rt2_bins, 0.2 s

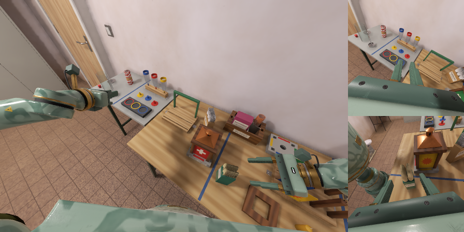R 279 -265 181, 16 78 -60, 98 -20 0, 70. L 486 302 330, 87 -8 -49, -10 -100 0, 19. Base. Head 6 49. Camera 125 8 630, 66 7 -75, 10 -100 0

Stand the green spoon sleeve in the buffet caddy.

0 131 140 124 128 128 128 92 128 128 128 128 128 128 210 128 128 128 128 128
